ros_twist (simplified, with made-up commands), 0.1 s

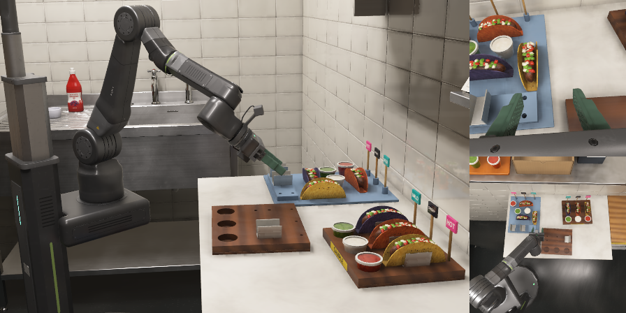R 312 -585 118, 62 -44 -65, -58 -81 0, 62. Base. Camera -702 -1663 561, 60 75 -27, 78 -63 -2

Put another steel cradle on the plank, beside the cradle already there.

twist: {linear: {x: 0.166, y: 0.162, z: -0.038}, angular: {x: 0.00, y: 0.00, z: 0.00}}
gripper: {position: 0.062}
cmd_vel: {linear: {x: 0.000, y: 0.000}, angular: {z: 0.00}}
